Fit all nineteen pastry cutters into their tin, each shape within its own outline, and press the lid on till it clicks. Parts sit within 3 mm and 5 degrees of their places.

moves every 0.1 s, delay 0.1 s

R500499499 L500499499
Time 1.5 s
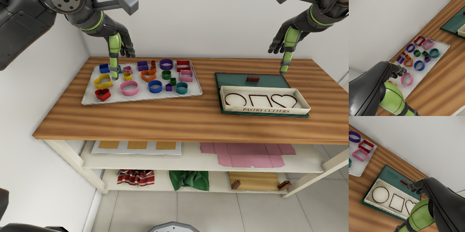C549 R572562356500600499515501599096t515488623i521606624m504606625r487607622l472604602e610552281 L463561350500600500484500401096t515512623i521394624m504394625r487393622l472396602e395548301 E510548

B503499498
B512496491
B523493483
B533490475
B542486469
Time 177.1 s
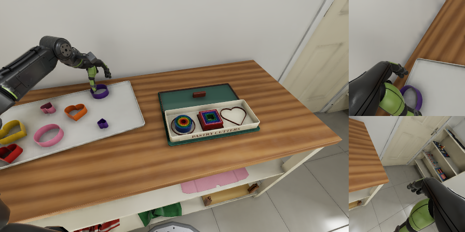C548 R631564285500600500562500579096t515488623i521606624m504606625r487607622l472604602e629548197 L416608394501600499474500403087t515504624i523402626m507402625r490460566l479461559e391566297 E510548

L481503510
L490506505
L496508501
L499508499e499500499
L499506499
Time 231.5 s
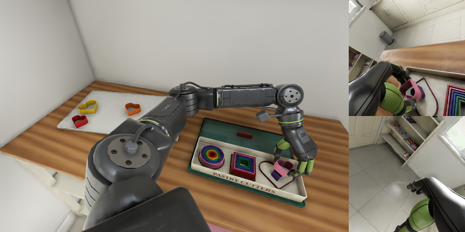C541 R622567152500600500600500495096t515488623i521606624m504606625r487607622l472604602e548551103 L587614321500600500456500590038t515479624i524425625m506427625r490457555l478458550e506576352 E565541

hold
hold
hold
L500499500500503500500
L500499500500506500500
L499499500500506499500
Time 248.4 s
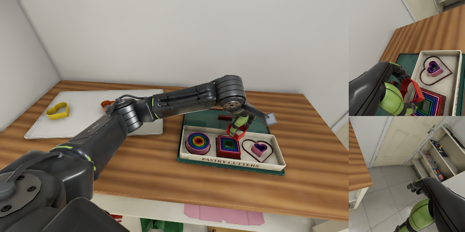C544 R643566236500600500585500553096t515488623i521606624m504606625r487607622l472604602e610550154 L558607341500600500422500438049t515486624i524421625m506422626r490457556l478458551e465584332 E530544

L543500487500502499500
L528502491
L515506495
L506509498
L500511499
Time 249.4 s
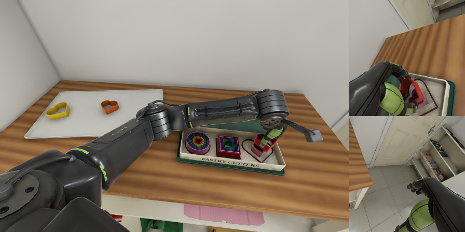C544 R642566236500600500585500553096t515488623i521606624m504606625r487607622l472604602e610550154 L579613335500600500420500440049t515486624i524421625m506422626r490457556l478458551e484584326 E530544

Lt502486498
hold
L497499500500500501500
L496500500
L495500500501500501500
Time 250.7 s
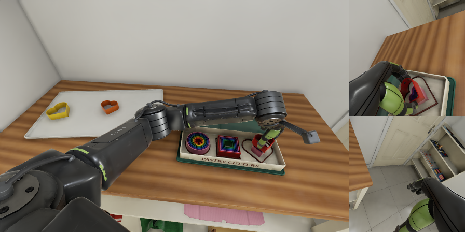C544 R642566236500600500585500553096t515488623i521606624m504606625r487607622l472604602e610550154 L578614335499600501420499440049t516486624i524421625m506422626r490457556l478458551e483584327 E530544

L498505500
L498504500
L499504499t500487498
L499504499
L499504499
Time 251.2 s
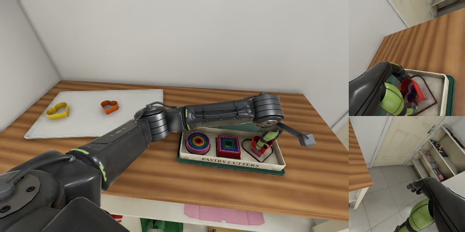C544 R642566236500600500585500553096t515488623i521606624m504606625r487607622l472604602e610550154 L578616335499600501419499441049t516486624i524421625m506422626r490457556l478458551e483585326 E530544

L499504500
L499504500
L499504500
L498504500
L498505500
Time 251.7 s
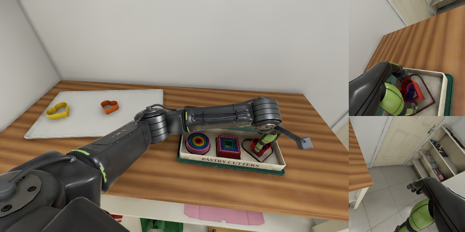C544 R642566236500600500585500553096t515488623i521606624m504606625r487607622l472604602e610550154 L578619335499600501419499441049t515486624i524421625m506422626r490457556l478458551e483587326 E530544

L499505499
L499504499
L499504499
L499504500
hold
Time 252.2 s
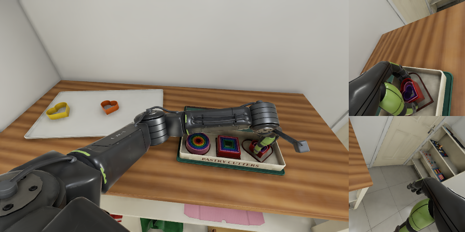C544 R642566236500600500585500553096t515488623i521606624m504606625r487607622l472604602e610550154 L578622335499600501419499441049t515486624i524421625m506422626r490457556l478458551e482588325 E530544

hold
hold
Lt500493499i499503499m500503499
Lt500499500i500501500m500501500
Lt500502500i500498500m500498500
Lt500504500i500496500m500496500
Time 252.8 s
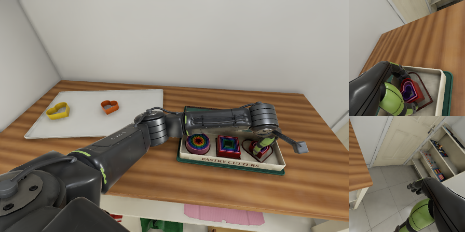C544 R642566236500600500585500553096t515488623i521606624m504606625r487607622l472604602e610550154 L578623335499600501419499441051t515487624i524420625m506422625r490457556l478458551e482589325 E530544

Lt500506500i500493500m500492500r500501502l500501501
Li500495500r501503503l501503503
Lt500502500r500502506l500501504
Lr500501504l501501503
L498497500r500500503l501501505
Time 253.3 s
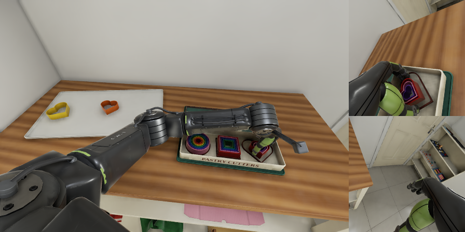C544 R642566236500600500585500553096t515488623i521606624m504606625r487607622l472604602e610550154 L578623335499600501419499441064t515493624i524414625m506414626r490460559l478460553e482589325 E530544

L498492500499500499500r500500502
L499483500r500500502l500500504
L499475500500500499500r500500502l500500502
L498472500t500508500i500493500m500493500r500500502e503485505
L496476500r500500502e501487505
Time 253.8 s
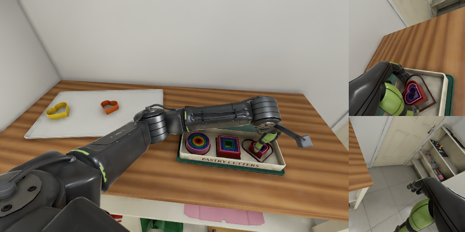C544 R642566236500600500585500553096t515488623i521606624m504606625r487607622l472604602e610550154 L577615335500600500419500441064t515493624i524413625m506413626r490460564l479461559e482584327 E530544

L489484504t500506500e494492506
L478493509i500498500
L464497514500499500500
L451499519
L442499522500499500500
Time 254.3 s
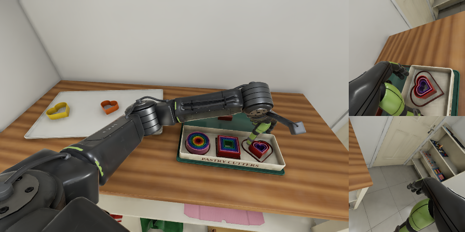C544 R642566236500600500585500553096t515488623i521606624m504606625r487607622l472604602e610550154 L568610338500600500420500441079t515500624i524406625m506407626r490460566l479461559e474583330 E530544

L439499523
L439499523499499500500
L439500524e441494498
L439500524500499501500e440491494
L438499524e443489490
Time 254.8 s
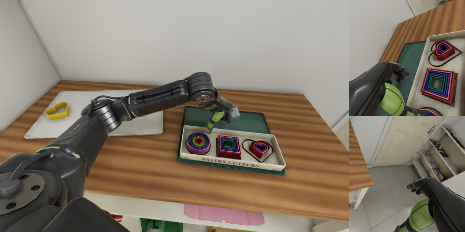C544 R643566236500600500585500553096t515488623i521606624m504606625r487607622l472604602e611550154 L536610351501600500421500439079t515500624i524406625m506407626r490460566l479461559e442584332 E530544

L438499524500499501500e446487486
L439499524500498500500
L439499525
L439500525499499500500
L439499525499499501500
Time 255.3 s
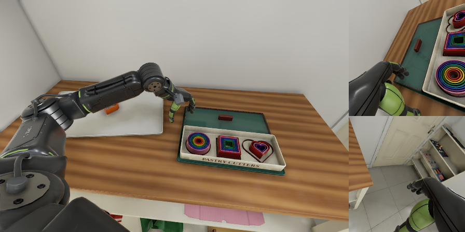C544 R643565236500600500585500553096t515488623i521606624m504606625r487607622l472604602e611550154 L499610365500600500422500437079t515500624i524406625m506407626r490460566l479461559e408574320 E530544

L439499524500499501500
L439500524
L439500525500499500500
L439499525500498500500
L439499525
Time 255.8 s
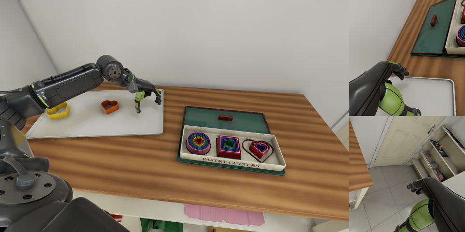C544 R643565236500600500585500553096t515488623i521606624m504606625r487607622l472604602e611550154 L468610377500600500423500436079t515500624i524406625m506407626r490460566l479461559e395566310 E530544

L439500525500499501500
L439500525500499501500
L444499523500499501500
L452500519500499501500
L464502515
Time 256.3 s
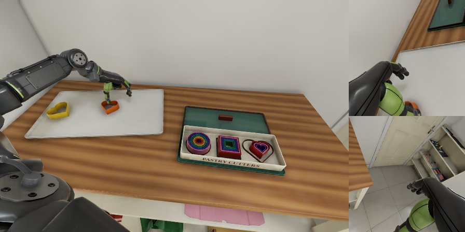C544 R643565236500600500585500553096t515488623i521606624m504606625r487607622l472604602e611550154 L435609390500600500425500434079t515500624i524406625m506407626r490460566l479461559e391561306 E530544

L477504509
L489506504
L497509501
L500509500
L500506500
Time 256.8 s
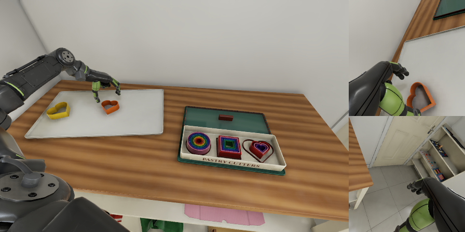C544 R643565236500600500585500553096t515488623i521606624m504606625r487607622l472604602e611550154 L423613395500600500425500434079t515500624i524406625m506407626r490460566l479461559e393563307 E530544

L501503500
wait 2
L500499500
hold
L500500499
L499503498
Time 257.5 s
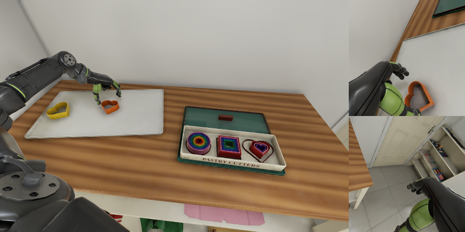C544 R643565236500600500585500553096t515488623i521606624m504606625r487607622l472604602e611550154 L423615395500600500425500434079t515500624i524406625m506407626r490460566l479461559e393564307 E530544

L498508498
L499513499
L500515499
L500515499
L500512500
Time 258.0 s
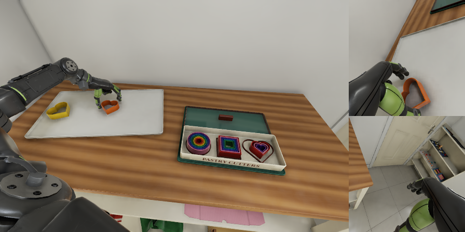C544 R643565236500600500585500553096t515488623i521606624m504606625r487607622l472604602e611550154 L423621394500600500425500434079t515500624i524406625m506407626r490460566l479461559e392564307 E530544

L501507500
L501503500t500489500i500511500m500510500
Lt500495501i500502501m500502500
Lt500497500i500503500m500503500
Lm500501500
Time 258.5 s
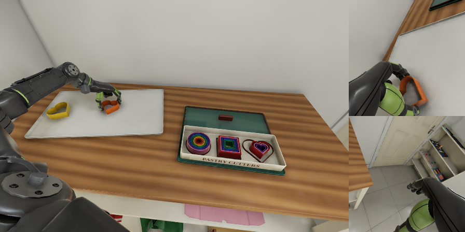C544 R643565236500600500585500553096t515488623i521606624m504606625r487607622l472604602e611550154 L423624394500600500425500434068t515494625i524411626m506412626r490460566l479461559e393566307 E530544

Lt500494499i499504499m500505499r500500499l500500499
Lt500497500i500503500r500500501l501500500
Lt501500500i499500500m501500500
Lt500495500i500502500m500502500r500499500
Lt500489500i500505500m500504500r500500497l500500498
Lt500486499i500507500m500506499
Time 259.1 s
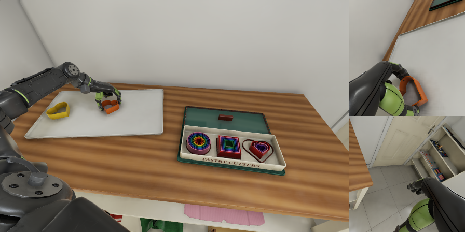C544 R643565236500600500585500553096t515488623i521606624m504606625r487607622l472604602e611550154 L423624394500600500425500434065t515493624i524413625m506414625r490460566l479461559e393566307 E530544

L500495500m500506499r500500497l501500497
L500489500t501487499i499508500m500508499r500500497
L501480500r500500497l501500497
L501469500r500500497
L501465499r500500497l500500498
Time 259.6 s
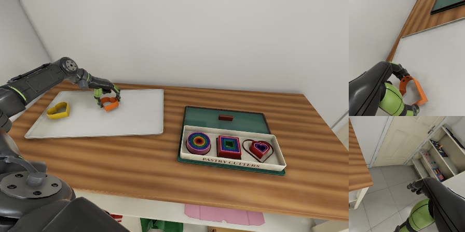C544 R643565236500600500585500553096t515488623i521606624m504606625r487607622l472604602e611550154 L423618394500600500425500434063t515492624i524414625m506415625r490460561l480461555e392564307 E530544

L505470498
L514480495t501486500m500507499r500499498l500499498
L527491490
L540498484
L552500479500501499500r499499498l500499499
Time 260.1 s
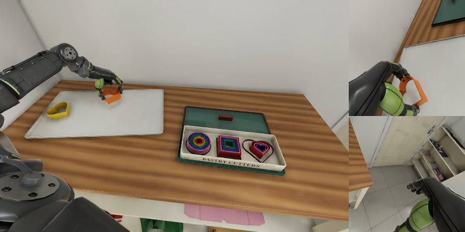C544 R643565236500600500585500553096t515488623i521606624m504606625r487607622l472604602e611550154 L431607391499600500425500434063t515492625i524414625m506415625r491460558l479460552e391561306 E530544

L558499477
L560499476e505505507
L562500476500501500500r500498499l500499499e510508512
L561499477e515514516
L561499477500501499500
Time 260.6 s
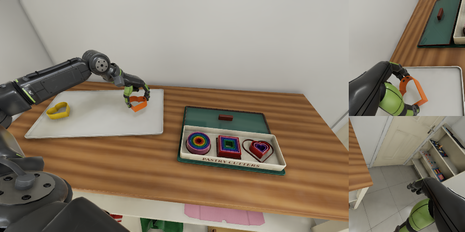C544 R643565236500600500585500553096t515488623i521606624m504606625r487607622l472604602e611550154 L464607379499600500424500435063t515492625i524414625m506415625r490458556l478459551e393562308 E530544

L560500477
L560500476499501499500
L560499476
L561499476500501500500
L561499477
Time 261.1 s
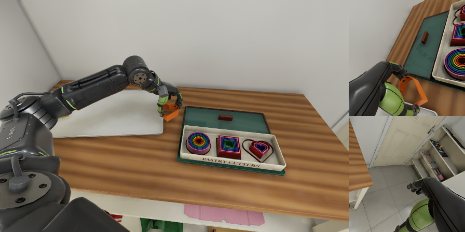C544 R643565236500600500585500553096t515488623i521606624m504606625r487607622l472604602e611550154 L501607365500600500423500436063t515492625i524414625m506415625r490457556l478458551e413576323 E530544

L560500476500501499500e549513521
L559499476500501499500
L559499477
L560500476500501500500
L560499476
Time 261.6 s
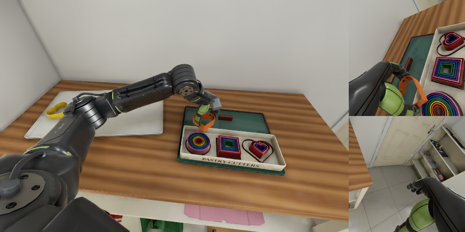C544 R643565236500600500585500553096t515488623i521606624m504606625r487607622l472604602e611550154 L534607352500600500422500437063t515492625i524414625m506415625r490457556l478458551e442582332 E530544

L559499476500501499500
L558499476500502499500e557499498
L558499476e558496494
L554499479e554494491
L548499481
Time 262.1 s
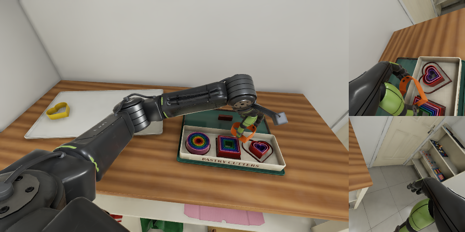C544 R642566236500600500585500553096t515488623i521606624m504606625r487607622l472604602e610550154 L564607340499600500421499439063t515492625i524414625m506415625r490457556l478458551e468582332 E530544

L535501486
L521504491500501499500
L509507496
L502510498
L499510499
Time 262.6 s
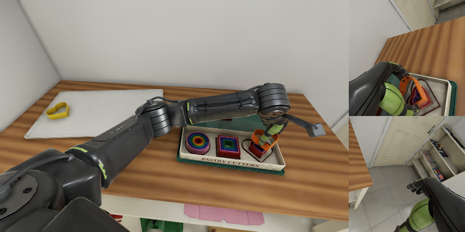C544 R642566236500600500585500553096t515488623i521606624m504606625r487607622l472604602e610550155 L579610335500600500420500440063t515492625i524414625m506415625r490457556l478458551e484581327 E530544

L498507500
L499504500
hold
hold
hold
L497500500t500486499
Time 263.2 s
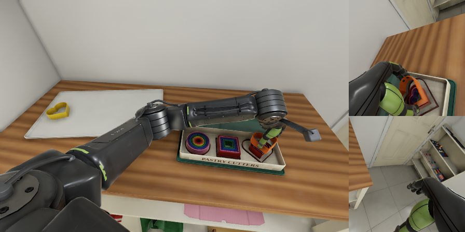C544 R642566236500600500585500553096t515488623i521606624m504606625r487607622l472604602e610550154 L579613335500600500420500440063t515492625i524414625m506415625r490457556l478458551e484583327 E530544

L496502500501501501500
L497503499
L498504499
L498504499
L498504500
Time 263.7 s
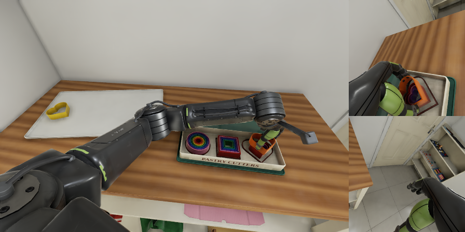C544 R642566236500600500585500553096t515488623i521606624m504606625r487607622l472604602e610550154 L578615335499600501420500440063t515492625i524414625m506415625r490457556l478458551e483584327 E530544

L499504500
L499504500
L499504499
L499504499
L499504500
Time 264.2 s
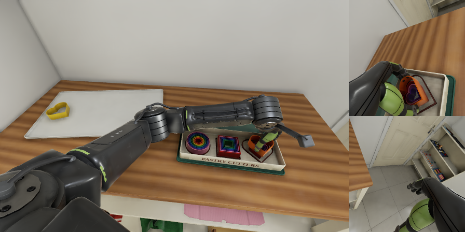C544 R642566236500600500585500553096t515488623i521606624m504606625r487607622l472604602e610550154 L578618335499600500420499440063t515492625i524414625m506415625r490457556l478458551e483586326 E530544

L499504500
L498504500
L498504500
L499504499
L499504499
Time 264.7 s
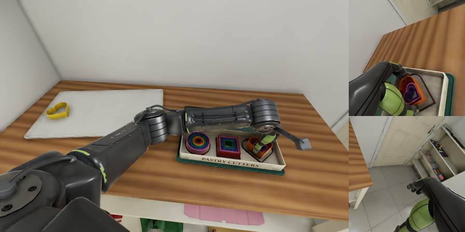C544 R642566236500600500585500553096t515488623i521606624m504606625r487607622l472604602e610550154 L578621335499600501420500440063t515492625i524414625m506415625r490457556l478458551e482587326 E530544

L499504499
L499504500
L499502500
L499500500
hold
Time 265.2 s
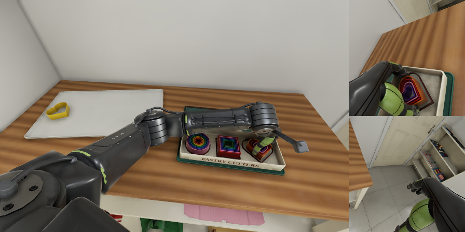C544 R642566236500600500585500553096t515488623i521606624m504606625r487607622l472604602e610550154 L578623335499600500420500440063t515492625i524414625m506415625r490457556l478458551e482588325 E530544

hold
Lt500492500i500504500m500504500
Lt500499500i500501500m500501500
Lt500502500i500498500m500498500
Lt500504500i500496500m500496500
Lt500506500i500493500m500493500r500501502l500501501
Li500495500r500502504l500501504
Li500498500r500501503l500502506
Lt500501500r500501506
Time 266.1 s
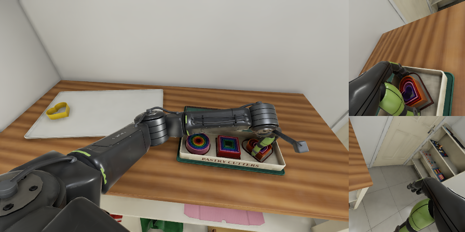C544 R642566236500600500585500553096t515488623i521606624m504606625r487607622l472604602e610550154 L578623335499600501420500440077t515499625i524407626m506408625r490459559l478459553e482588325 E530544

L498497500l500500502
L498492500r500501504l501500502
L499484500500501499500r500500502
L499476500r500500502
L499473500l500500502e504485505
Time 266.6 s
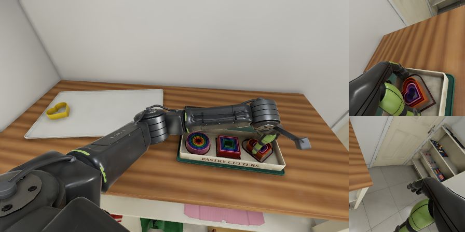C544 R642566236500600500585500553096t515488623i521606624m504606625r487607622l472604602e610550154 L578619335500600501419500441078t515500625i524407626m506407625r490460565l479460558e482587326 E530544

L499476499r500500501
L496483500499499500500t500507500i499492500m500492500
L490491503499498500500
L479497507500497500500
L465499511500494500500
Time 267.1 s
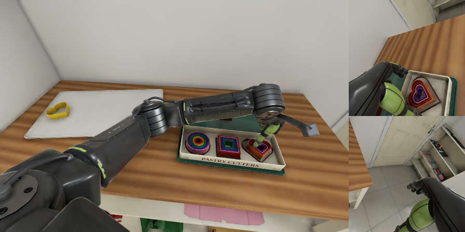C544 R642566236500600500585500553096t515488623i521606624m504606625r487607622l472604602e610550155 L575610336500600500420500439092t515506625i523399626m506400625r490460566l478460560e482582328 E530544

L453499514500492500500
L445499517500491500500
L441499519500490500500e448500508
L439499520500490500500
L439499519500490501500
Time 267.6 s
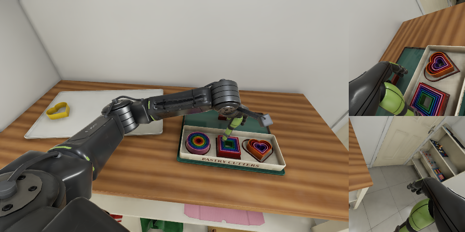C544 R642565236500600500585500553096t515488623i521606624m504606625r487607622l472604602e611550154 L548610345501600501432501427093t515507624i523399626m506400625r490460566l478460560e459585332 E530544

L439499518500490501500
L440499519499490500500
L440499519499490500500
L439499518500491501500
L439499517500491501500
